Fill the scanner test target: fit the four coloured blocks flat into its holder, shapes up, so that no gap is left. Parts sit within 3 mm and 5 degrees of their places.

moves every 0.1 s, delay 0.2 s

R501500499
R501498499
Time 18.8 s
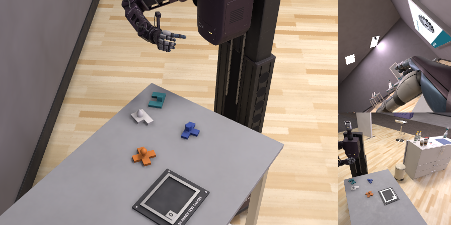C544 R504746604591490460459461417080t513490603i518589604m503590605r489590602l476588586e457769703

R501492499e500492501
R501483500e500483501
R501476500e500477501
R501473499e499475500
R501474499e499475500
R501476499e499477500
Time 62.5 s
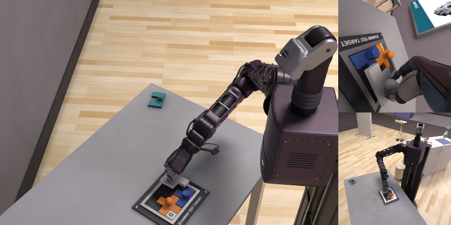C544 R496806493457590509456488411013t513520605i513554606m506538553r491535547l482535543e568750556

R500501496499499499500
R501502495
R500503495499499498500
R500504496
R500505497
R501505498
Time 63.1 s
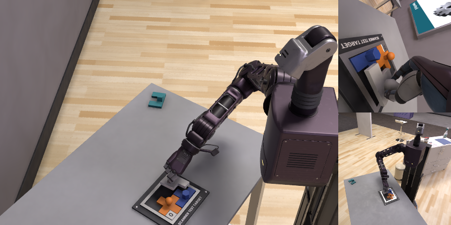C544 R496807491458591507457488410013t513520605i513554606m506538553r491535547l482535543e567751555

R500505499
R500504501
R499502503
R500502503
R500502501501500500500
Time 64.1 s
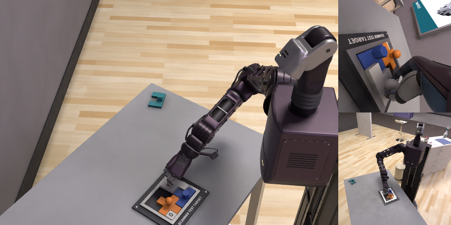C544 R496812492458590513458493410012t513521604i513554606m506538553r491535547l482535543e567754553

R500501498
hold
hold
Rt501506498i501493498
R500501499t499500500i500500501
Rt500498500i500502500
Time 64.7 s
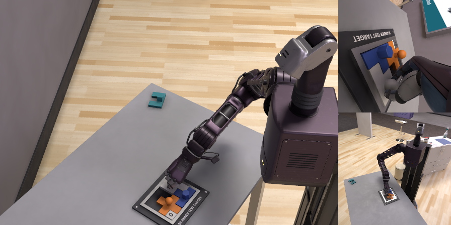C544 R496813491456587520458499409014t513520604i513555606m506538553r491535547l482535543e567756551

Rt500496500i500504500
Rt500490500i500512499m500500502r500500501l500500501
Rt500490500i500516499m500498504r500499505l500500503
Ri501515499m500498506r500499504l500499503
Rt501499500i501506499m500499506l501498505
Rt500501500i500498500m500500505r500500502l501498503
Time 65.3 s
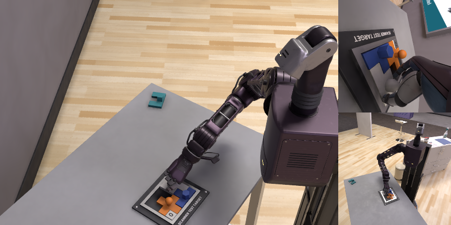C544 R496813491456588520458500409031t512510605i513571605m506536557r491534551l481535546e567756551

Ri499496500l501499502
R500495504500501500500t500501500m500500502r500500502l500500501
R501486511500504500500i500498500r500500502l500500501
R500481523501509500500l500500501
R498482536501514501500r500500502
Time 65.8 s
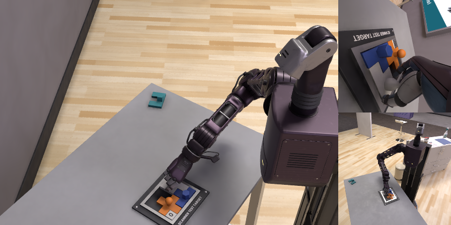C544 R496811493457588521456500410029t513511604i512568605m506536562r492534554l482533549e568755552

R495487545501517501500
R494490548501519501500
R493492547501520502500
R493493546501520502500
R493494546502520501500
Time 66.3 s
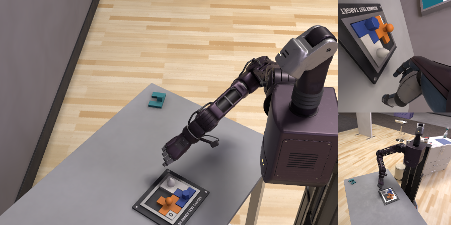C544 R494804515463587534432499427028t513511604i513568605m506536562r492534555l482533550e575746558

R493495545502519501500
R492496545502519501500
R492496546502520501500
R492496547502520500500
R492496547502520500500
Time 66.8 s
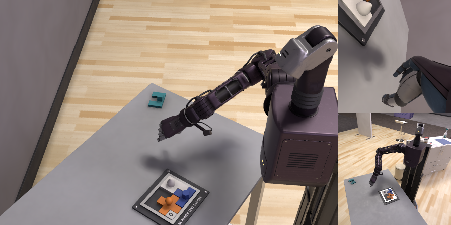C544 R491802540476585546411499454028t513511604i513568605m506536562r492534555l482533550e578742560

R492496546502520501500
R492497546502520501500
R492498547502519500500
R492498548502519500500
R492499548502519500500
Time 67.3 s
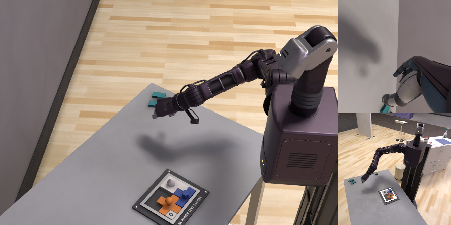C544 R488800565493584554401500488028t513511604i513568605m506536562r492534555l482533550e576742560

R491500550502519500500
R492502548503518500500
R494506541502514500500
R496506528501509500500
R498503513501504500500
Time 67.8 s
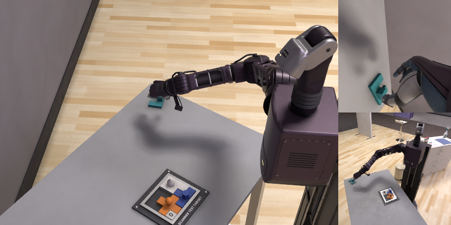C544 R485801589511582556402500518028t513511604i513568605m506536562r492534555l482533550e568747558

hold
hold
R500511506t500505500i500495500
R501522514
R501526516i500495500
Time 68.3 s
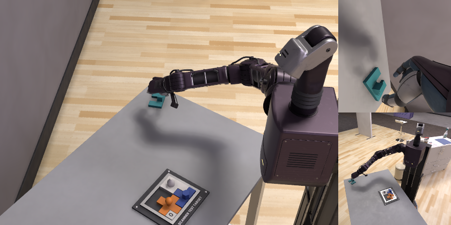C544 R485804594513582556402500522027t513512605i513566605m506536562r492534555l482533550e566748556

R502522514t500504500i500496500
R502517509t500504500i500496500
R502510506t500504500i500496500
R501505502t500504500i500496500
Rt500504500i500496500
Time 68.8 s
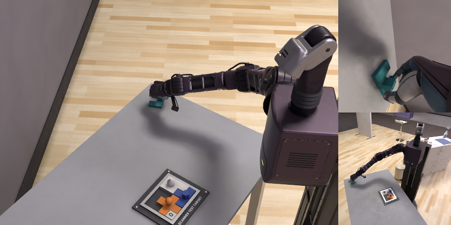C544 R485814600513582556402500522016t513519605i513559605m506536562r492534555l482533550e562752553

Rt500505500i500496500
Rt500505500i500496500
Rt500504500i500496500
Rt499500500i500498500
Rt500504499i501496499
Rt501509497i502492497m500500498r500500498l500500498
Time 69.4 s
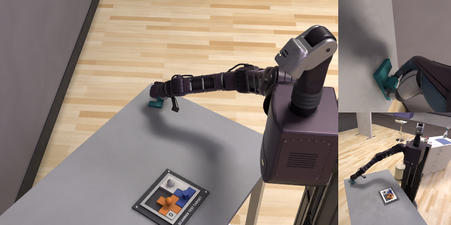C544 R486815601513582556402500522007t513525604i513554605m506536562r492534555l482533549e562752553

Rt501513496i502489496m500500497l501500498
Rr500500498
R500499499m500500497r500500498l501500498
Rr500500498
Rm500500497r500500498l500500498
hold
Rm500500497r500500498l500500498
R498495497500498500500
R493488493500495500500
R489484488500491500500t501511497m500501498r500501498l500501499
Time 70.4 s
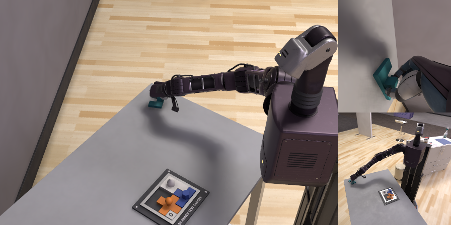C544 R485814600512582556402500521007t513526604i513553605m506537555r492534550l482533545e562752553

R486485481500486501500
R486488477499483501500
R487491475499481501500
R488492475499480501500
R490494474499480501500r500501499l500501499
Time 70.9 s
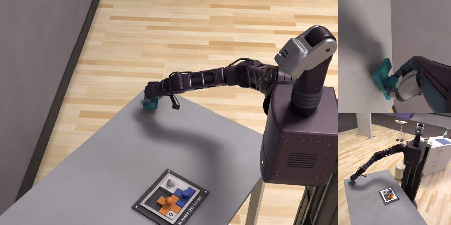C544 R478808592498582557400499497007t513525604i513553605m506538553r492535548l482534544e564747557

R492495474499480501500
R493495473499480501500
R493496473499480501500
R494496473499480500500
R495496473498480500500
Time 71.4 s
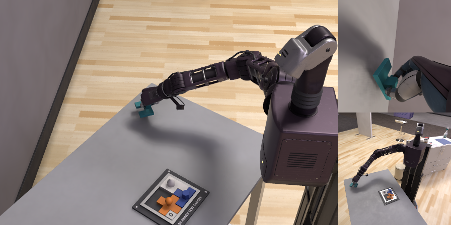C544 R473806579477583551407498462007t513526604i513553605m506538553r492535547l482535543e564741560

R496496472498479500500
R497496474499480500500
R499497477499483500500
R499497476499483500500
R498496473499482500500
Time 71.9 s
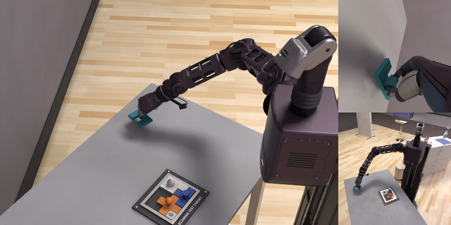C544 R470805566462584539425497434007t513526604i513553605m506538553r492535547l482535543e559732563

R498496471498480501500
R499497470498480501500
R499497471499480500500
R499497472500480500500
R499497472499479500500
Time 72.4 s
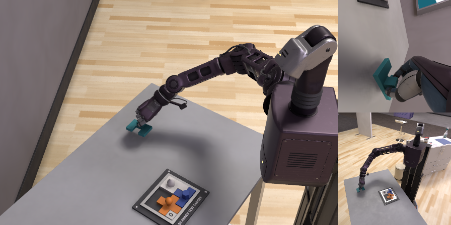C544 R469804552451584523451495413007t513526604i513553605m506538553r492535547l482535543e559738561

R501498471499479499500t502511497r499501499
R501498471499480499500
R501498471499481499500
R502499470499480499500
R502498470499480499500
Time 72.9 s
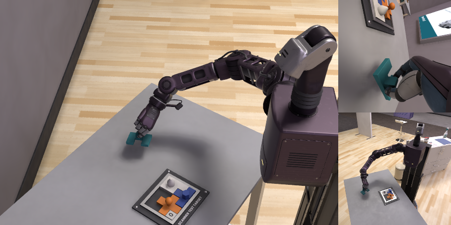C544 R468803538447585503484494401007t514525604i513553605m506538553r491536547l482535543e554742558

R503498469499480499500
R503499469499480499500
R504499469500480499500e483503491
R505499468500480499500e483502491
R505499468499480499500e482502490
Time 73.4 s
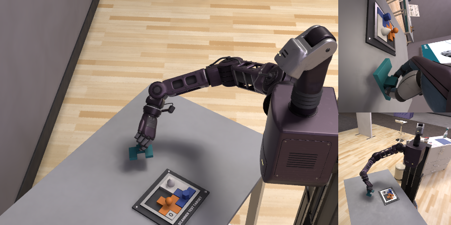C544 R470803522451586484519493402007t514525604i513553605m506538553r491536547l482535543e546745553

R506499466499480499500e481502489
R507499466499480499500e482502488
R508499465500480499500e482503487
R509500464500480499500e482503485
R511500461500480499500e480499486
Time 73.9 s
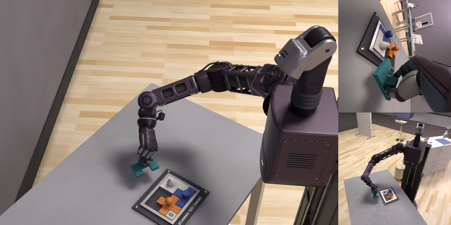C544 R473803505461586467552491415007t514525604i513553605m506538553r491536547l482535543e537746548

R512501461500481499500e479495487
R513501462500482499500e479494487
R513502465500484499500e482497486
R512504472500488499500e489501488
R511506479500492499500e494504491
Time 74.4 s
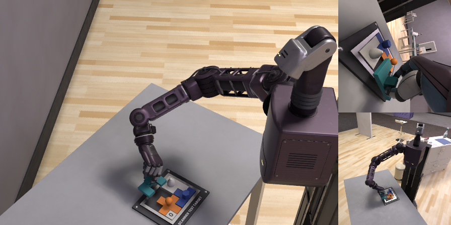C544 R479804486475586457576490436007t514525604i513553605m506538553r491536547l482535543e527745541

R507504488
hold
hold
hold
R502500499500499500500
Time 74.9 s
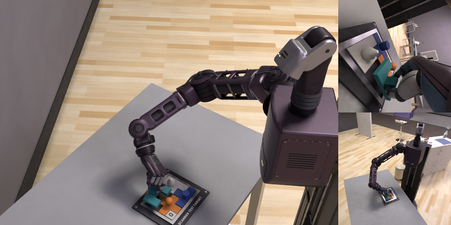C544 R481806480479587455580489441007t514525604i513553605m506538553r491536547l482535543e526746538

R503502500500498499500
R504504500501497498500e496498497
R503505499e495497497
R501505499e496497498
R500505499
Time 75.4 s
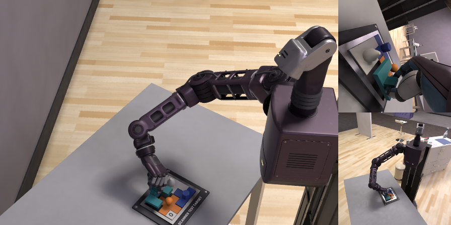C544 R483808480482587455582488444007t514525604i513553605m506538553r491536547l482535543e524745537

R501505499
R500504499
R498502499
R497501499
R498501499500500501500
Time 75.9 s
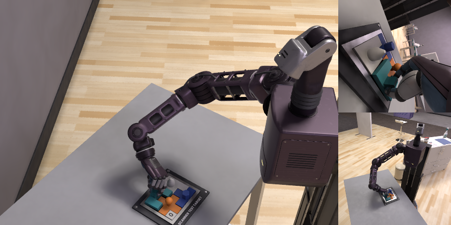C544 R482810480482587455582488444007t514525604i513553605m506538553r491536547l482535543e523746535

R500503499500500504500
R502504500499500507500
R504505500499500509500
R504505500499500509500
R503504500499500507500
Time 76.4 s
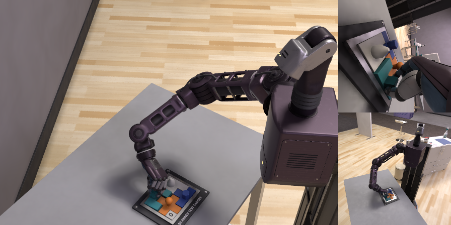C544 R482812480475585454583494444007t514526604i513554605m506538553r491536547l482535543e526747537

R502501500499500504500
R501501499
hold
hold
R500499499
hold
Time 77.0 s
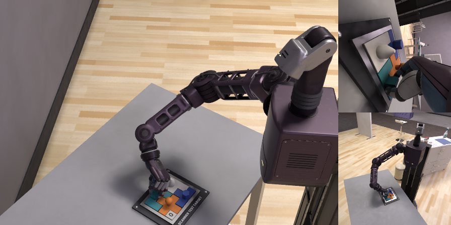C544 R482813480469583453583499444007t513526604i513554605m506538553r491536547l482535543e528747539

hold
hold
hold
Rt500509497i501488497
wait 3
Rt500504499i501494499
Rt500499500i500501500
Rt500498500i500502500
Rt500496500i500504500
Rt500488500i500511500m500499503r500499502l500499502
Rt500484500i500515499m500499506r500499503l500499503
Ri500511499m500499507r500498506l501498505
Ri500505500m499500505l500500503
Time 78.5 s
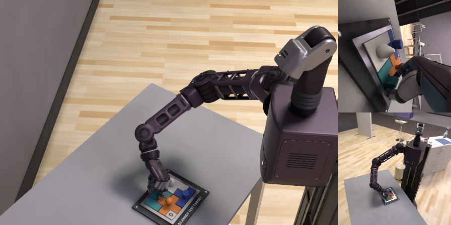C544 R482813480469583453583499444019t513518604i513563606m506537554r491535548l481535544e528747539

Rm499500504r500500503l500500502
Rr500500502l500500501
Rl500500501
Rr500500502l501500501
R501492499
R501480499
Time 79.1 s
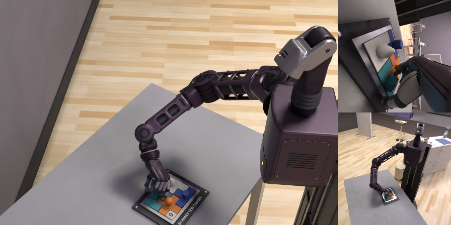C544 R482813480469583453583499444033t513508604i512571605m505536562r491534554l481534548e528747539

R501466499l500500501
R501455499
R500448499l500499501
R501448499e500475515
R501462499
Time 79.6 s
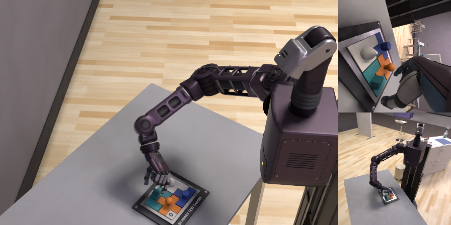C544 R482798480469583453583499444033t513508604i512571605m505536562r491534555l482533550e529740545

hold
R500496499
hold
hold
hold
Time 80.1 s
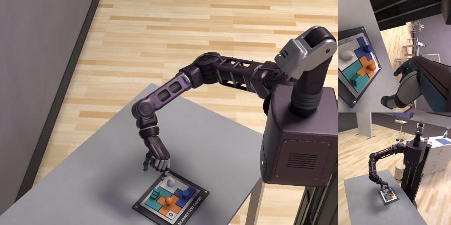C544 R483785481469583453583499444033t513508604i512571605m505536562r491534555l482533550e529735548

hold
hold
hold
hold
hold
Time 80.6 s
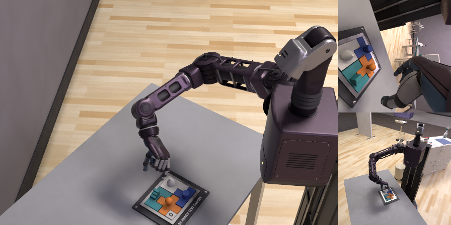C544 R482785480469583453583499444033t513508604i512571605m505536562r491534555l482533550e529735548

hold
hold
hold
hold
hold
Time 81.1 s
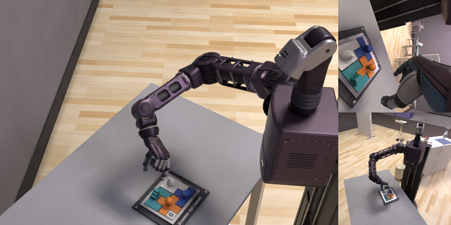C544 R482785480469583453583499444033t513508604i512571605m505536562r491534555l482533550e529735548

done
